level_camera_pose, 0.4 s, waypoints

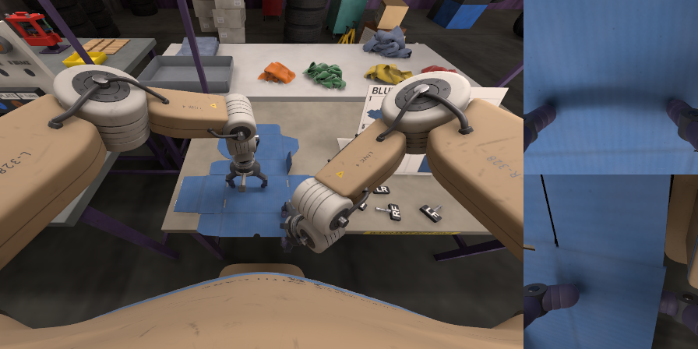R 67 552 186, -20 92 34, -7 33 -94, 46, tips 0 -31 131, 0 31 131. L -49 533 326, 1 100 7, -100 1 0, 90, tips 0 54 146, 0 -53 146. Base. Head 0 55. Camera 551, 0 82 57, 100 0 0
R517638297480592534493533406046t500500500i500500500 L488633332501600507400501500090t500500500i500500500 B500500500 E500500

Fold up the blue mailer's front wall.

R517628299480592534493533406046 L488636331502600507400502501075t500494501i500502501 B500501500
